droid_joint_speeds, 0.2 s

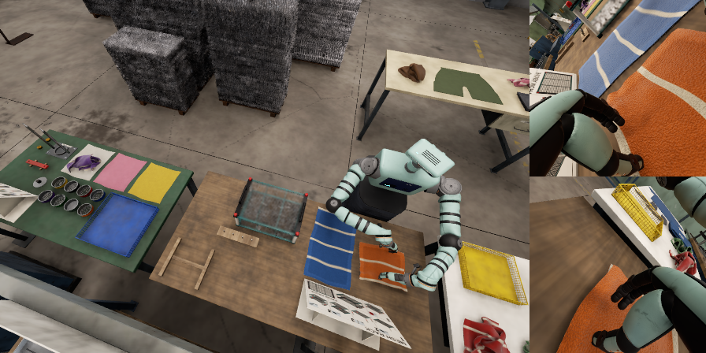R joints 76 42 -56 104 106 -75 4, 477 9 854, 0 0 -100, 4 100 0, 40, tips 13 13 104, 17 66 105, 3 66 105. L joints 84 27 -47 53 116 -86 -24, 639 16 851, -1 0 -100, -11 99 0, 40, tips 13 -13 105, 17 -65 106, 4 -66 105. Torso joints 161. Base. Camera 1001 -597 2125, -51 -15 -85, -31 95 2

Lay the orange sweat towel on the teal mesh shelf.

[-0.06, -0.03, -0.02, -0.02, -0.05, 0.03, -0.08, 0.50, 0.000, 0.000, 0.000, 0.000, 0.000, 0.000, 0.000, 0.000, 0.000, -0.03, -0.03, -0.01, -0.03, -0.05, 0.04, -0.08, 0.50, 0.000, 0.000, 0.000, 0.000, 0.000, 0.000, 0.000, 0.000, 0.000, 0.000, 0.000, 0.000, 0.00]
